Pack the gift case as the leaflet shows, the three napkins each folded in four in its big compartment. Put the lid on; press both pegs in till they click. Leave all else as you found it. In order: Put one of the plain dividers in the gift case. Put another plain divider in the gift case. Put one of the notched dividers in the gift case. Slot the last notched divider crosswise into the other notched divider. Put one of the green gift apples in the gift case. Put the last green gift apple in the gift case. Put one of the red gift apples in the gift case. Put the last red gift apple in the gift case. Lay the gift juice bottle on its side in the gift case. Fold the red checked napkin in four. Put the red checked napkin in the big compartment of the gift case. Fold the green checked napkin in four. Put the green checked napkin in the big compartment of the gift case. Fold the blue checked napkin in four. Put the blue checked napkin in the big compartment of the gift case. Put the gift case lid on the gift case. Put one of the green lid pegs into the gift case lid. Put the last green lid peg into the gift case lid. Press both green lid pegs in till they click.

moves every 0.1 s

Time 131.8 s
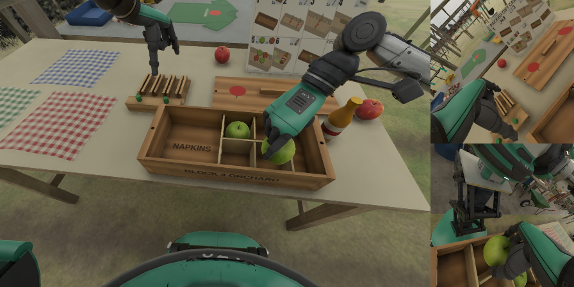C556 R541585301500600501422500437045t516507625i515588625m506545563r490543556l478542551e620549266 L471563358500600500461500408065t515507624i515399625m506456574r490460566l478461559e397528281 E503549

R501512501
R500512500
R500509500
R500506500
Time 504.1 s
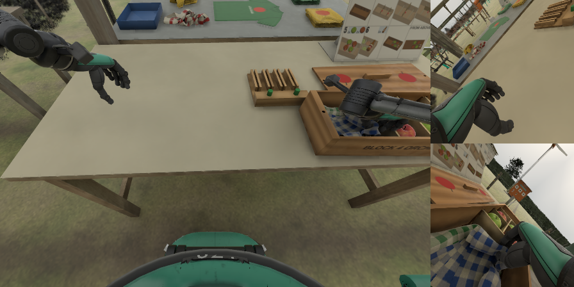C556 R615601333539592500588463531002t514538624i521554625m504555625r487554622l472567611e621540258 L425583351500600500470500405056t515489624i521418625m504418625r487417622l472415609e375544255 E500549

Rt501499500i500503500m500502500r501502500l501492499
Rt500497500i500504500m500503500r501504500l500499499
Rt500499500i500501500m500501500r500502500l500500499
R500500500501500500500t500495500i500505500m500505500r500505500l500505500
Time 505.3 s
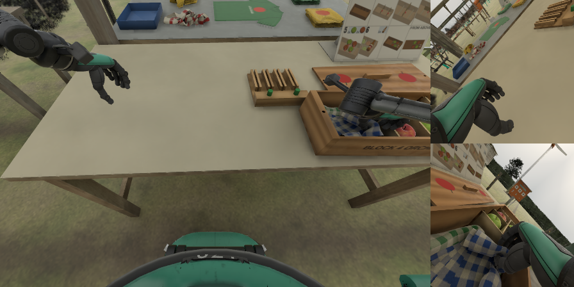C556 R615600333539592501588463531024t515528624i521566625m504567625r488567621l472569609e621540258 L425583351500600500470500405056t515489624i521418625m504418625r487417622l472415609e375544255 E500549

R501491500500501502500t500499500
R501490500500500503500t501498500i500502500r500502500
R501489501i500501500r500501500
R502488501500499503500t500499500i500501500m500501500l500501500
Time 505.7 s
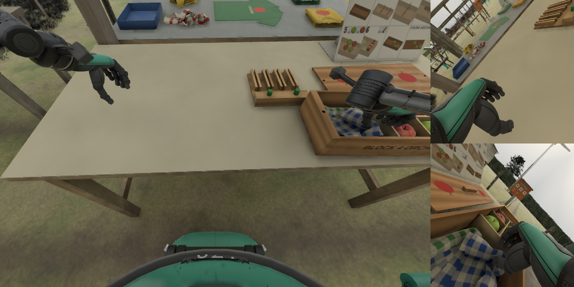C556 R615596333536593501589466531027t515526624i521568625m504567625r488568621l472570609e622539257 L425583351500600500470500405056t515489624i521418625m504418625r487417622l472415609e375544255 E500549

R502488501500499504500t500499500r500501500
R502487501500498506500
R503487501499497506500t500499500i500501500m500501500l500501500
R504486501499497507500
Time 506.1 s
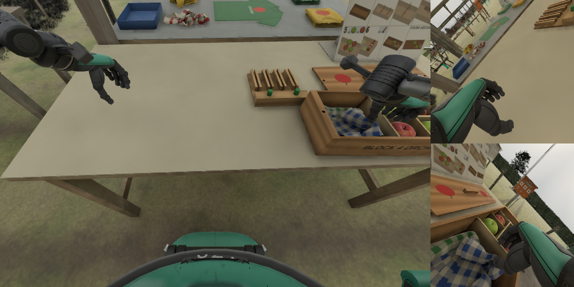C556 R616591334529596501590472533029t515525624i521568625m504568625r488569622l472571609e623537253 L425583351500600500470500405056t515489624i521418625m504418625r487417622l472415609e375544255 E500549

R503485501499496508500t500499500m500501500l500501500
R503485501499495508500t500498500i500501500m500501500r500501500l500502500
R504485502499494508500t500499500
R505484503499493508500t500498500i500502500m500502500r500502500l500502500
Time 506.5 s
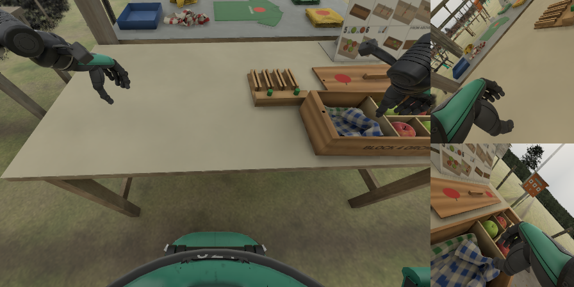C556 R617586334519598501590482539031t515524624i521570625m504570625r488570622l472572609e625536249 L425583351500600500470500405056t515489624i521418625m504418625r487417622l472415609e375544255 E500549

R506484504499492508500t500499500i500501500m500501500r500501500
R506484504499491508500t500498500i500502500m500502500r500503500l501502500
R506484504500491507500t500498500i500502500m500502500r500502500
R505484504500491507500l500501500
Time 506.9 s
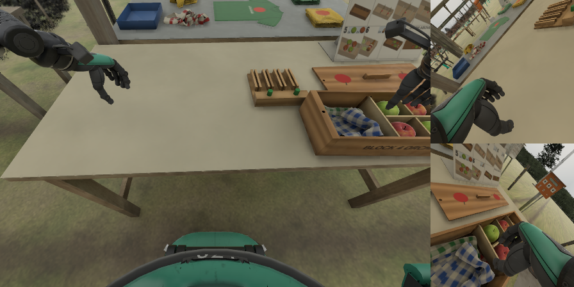C556 R619579336508600501586493550035t515522624i521572625m504572625r488573622l473574609e626534244 L425583351500600500470500405056t515489624i521418625m504418625r487417622l472415609e375544255 E500549

R505487504499492506500
R504490503499494505500
R503494502500496503500
R501496501500497502500
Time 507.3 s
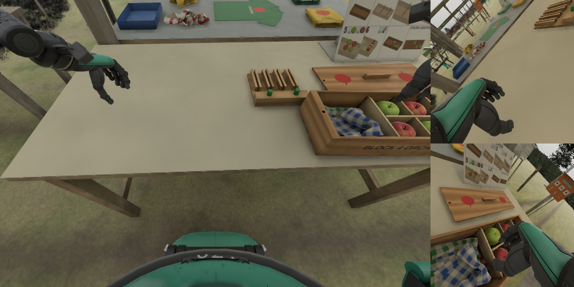C556 R620575337501600500582499558037t515521624i521573625m504573625r488573622l472575609e626533242 L425584351500600500470500405056t515489624i521418625m504418625r487417622l472415609e375544255 E500549

R500498500
R500499499500500500500
hold
R500500500
Rt500501500r500497500l500498500
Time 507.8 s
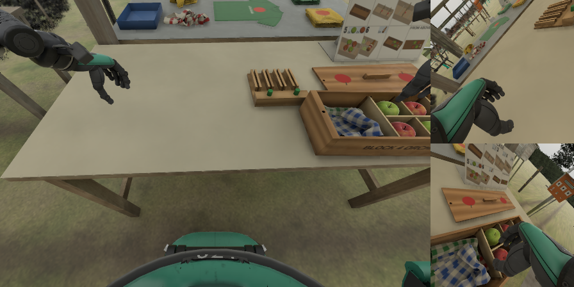C556 R620575338500600501581500558037t515521624i521573625m504573625r488573622l472575609e626533241 L425583351500600500470500405056t515489624i521418625m504418625r487417622l472415609e375544255 E500549

R497501501500501499500t501505499i500497499m500498499
R494502501500502498500t500504500i500497500m500496500r500497500l500497500
R490505501500503496500t500504500i500496500m500495500r500497500l500497500
R487506501501505494500t500503500i500497500m500496500r500495500l500495500
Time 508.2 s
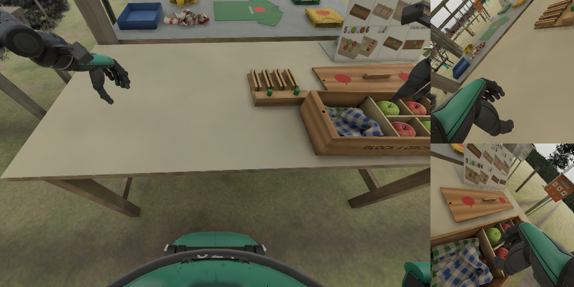C556 R618576338504600501583496556028t515526624i521569625m504568625r488569622l472571609e626534243 L425583351500600500470500405056t515489624i521418625m504418625r487417622l472415609e375544255 E500549

R482508502501506492500t500503500i500496500m500496500
R480508502501507492500t500503500i500496500m500495500r500495500l501495500
R479509502501508491500t500503500i500496500
R480510502501508491500t500503500i500496500m500496500r500497500l500496500e492500527
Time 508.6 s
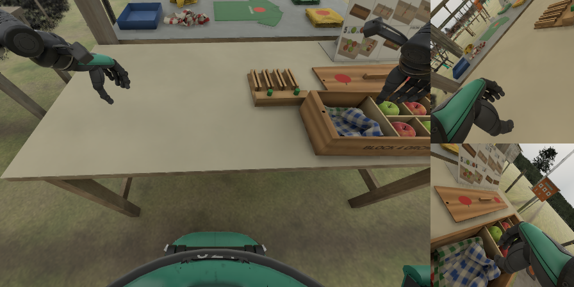C556 R610580339516599502587485547019t515530624i521564625m504563625r488563622l473565609e624535251 L425583351500600500470500405056t515489624i521418625m504418625r487417622l472415609e375544255 E500549

R481510503501507492500t500503500i500496500l500498500
R483510503501506492500i500499500m500499500r500498500l500498500
R485512502500506493500t500499500r500499500
R487513501500505493500t500501500i500499500r500498500l500498500
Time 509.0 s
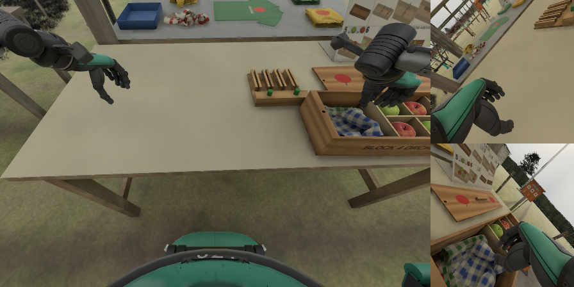C556 R604584340526596501589475539016t515531624i521562625m504561625r488561622l473563609e621535261 L425583351500600500470500405056t515489624i521418625m504418625r487417622l472415609e375544255 E500549

R489513501501505494500t500504499i500498499m500499499
R490514500502504494500t500502500i500498500m500497500r500498500l500498500
R491514501502504494500i500501500m500500501
R491514501501504494500t500504499i500498500m500499500
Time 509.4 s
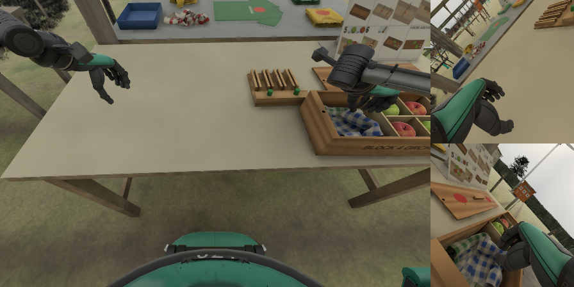C556 R601590340535594501588467533012t515533624i521561625m504560625r488559622l472561609e617538267 L425583351500600500470500405056t515489624i521418625m504418625r487417622l472415609e375544255 E500549

R492514501501504494500t500502500i500498500m500498500
R493514500501503495500i499500500m500499500
R496513500501502497500t500497501i500501501
R499512500t499500500i500501500m500499500
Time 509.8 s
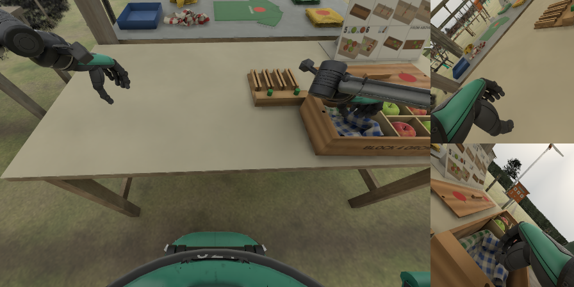C556 R599595340540592501587461529010t515534624i521560625m504559625r488559622l472561609e614541272 L425583351500600500470500405056t515489624i521418625m504418625r487417622l472415609e375544255 E500549

R501512500500501499500t500506498i500496499m500498499
R501511500t500499500i500499500m500499500
R501510500t501503499i500498499
R501508500t501507498i500496499m500498499
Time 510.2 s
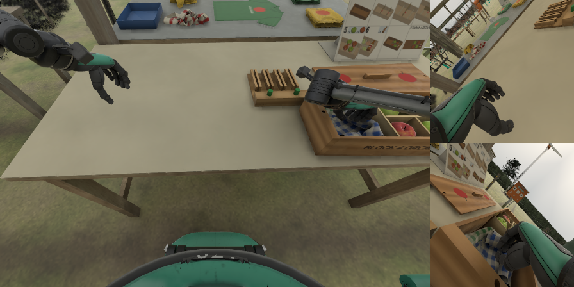C556 R599599340541591500587461529005t515537623i521557624m504558625r488559622l472561609e613543273 L425583351500600500470500405056t515489624i521418625m504418625r487417622l472415609e375544255 E500549

R501506500t501512496i500494498m500497498
R501503500
Rt499492503i500504502m500502501
R500500500t499493502i500503501
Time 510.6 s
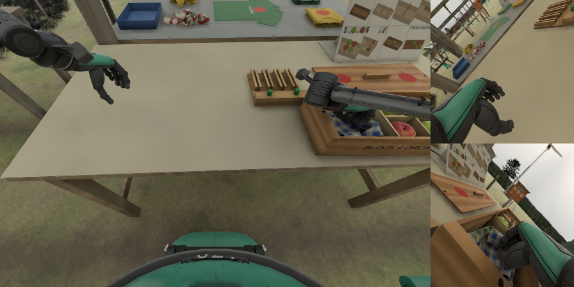C556 R599601340541591500587461529001t515540623i521557625m504556624r488559622l472561609e613543273 L425583351500600500470500405056t515489624i521418625m504418625r487417622l472415609e375544255 E500549

Rt499493503i500503501
Rt500497501i500501500
hold
R501500499500500501500
R502500499
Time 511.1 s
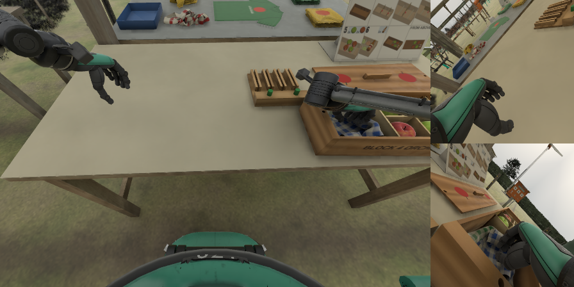C556 R599601340540592500588461529007t515536624i521558625m504558625r488559622l472561609e613543273 L425583351500600500470500405056t515489624i521418625m504418625r487417622l472415609e375544255 E500549

R503501499500500502500
R505501500500500502500
R506502499500500502500
R506501499500500502500
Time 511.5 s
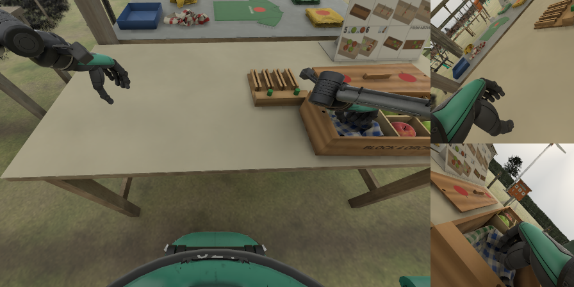C556 R601602340538592500589464529007t515536624i521558625m504558625r488559622l472561609e614543271 L425583351500600500470500405056t515489624i521418625m504418625r487417622l472415609e375544255 E500549

R506501499500500502500e504495495
R506501500500500502500
R506501500
R506500499
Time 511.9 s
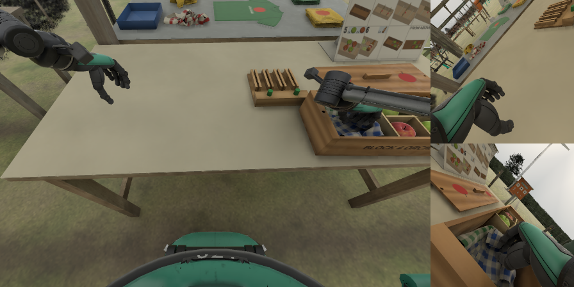C556 R604602340536593500589465529007t515536624i521558625m504558625r488559622l472561609e615542270 L425583351500600500470500405056t515489624i521418625m504418625r487417622l472415609e375544255 E500549

R507500499
R507500499
R507500499500500501500
R506499499
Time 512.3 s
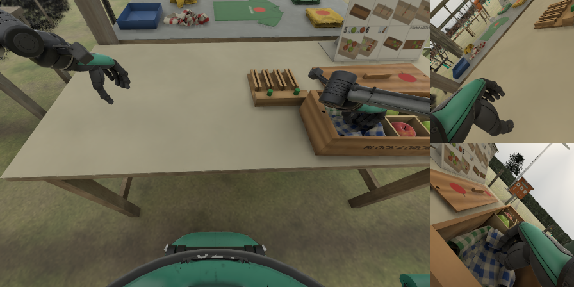C556 R606602339535594500590466529007t515536624i521558625m504558625r488559622l472561609e616542268 L425583351500600500470500405056t515489624i521418625m504418625r487417622l472415609e375544255 E500549

R506499499
R506499500
R506500500
R506500500
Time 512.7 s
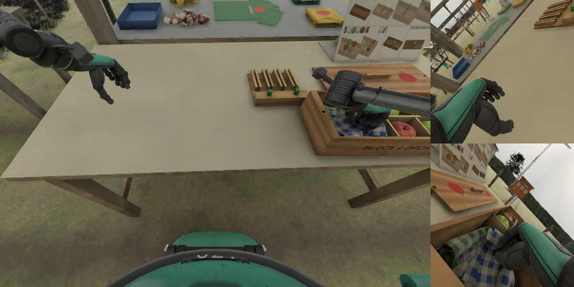C556 R609602339535594500590466529007t515536624i521558625m504558625r488559622l472561609e617541267 L425583351500600500470500405056t515489624i521418625m504418625r487417622l472415609e375544255 E500549

R506500499
R506499499
R506499499
R507499499
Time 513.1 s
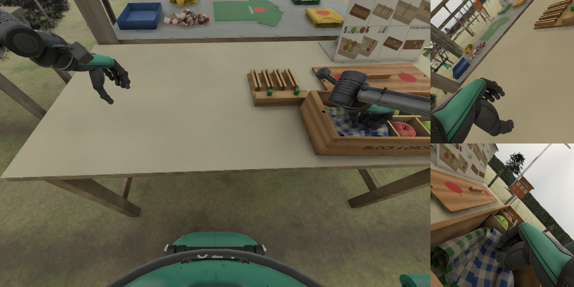C556 R611602339535594500590466529007t515536624i521558625m504558625r488559622l472561609e618541265 L425583351500600500470500405056t515489624i521418625m504418625r487417622l472415609e375544255 E500549

R507499499
R506500499
R506500500
R506501500
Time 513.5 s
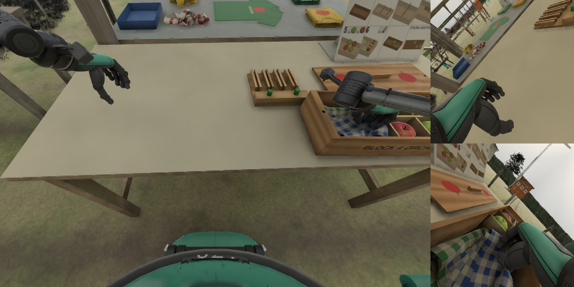C556 R614602339535594500590466529007t515536624i521558625m504558625r488559622l472561609e619541264 L425583351500600500470500405056t515489624i521418625m504418625r487417622l472415609e375544255 E500549

R506502499
R505504499
R504504499
R502505500
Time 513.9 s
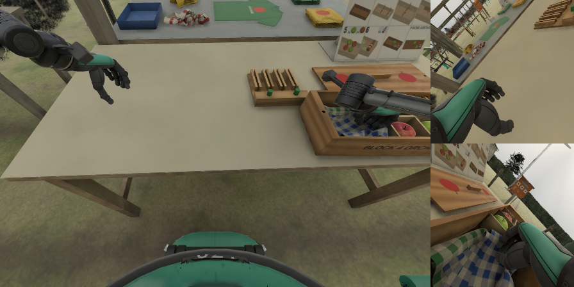C556 R616603339535594500590466529007t515536624i521558625m504558625r488559622l472561609e619541263 L425583351500600500470500405056t515489624i521418625m504418625r487417622l472415609e375544255 E500549

R501505500
R500504500
R501503500
hold
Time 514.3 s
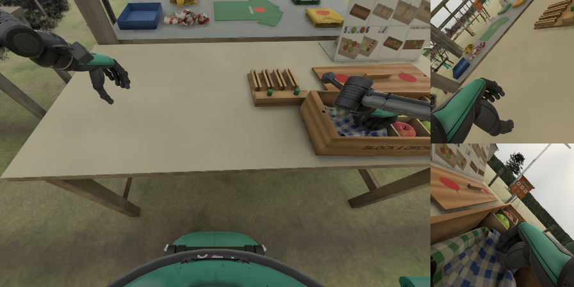C556 R616605339535594500590466529007t515536624i521558625m504558625r488559622l472561609e619542263 L425583351500600500470500405056t515489624i521418625m504418625r487417622l472415609e375544255 E500549

hold
hold
R499498500
R499496500
R499494500500499499500
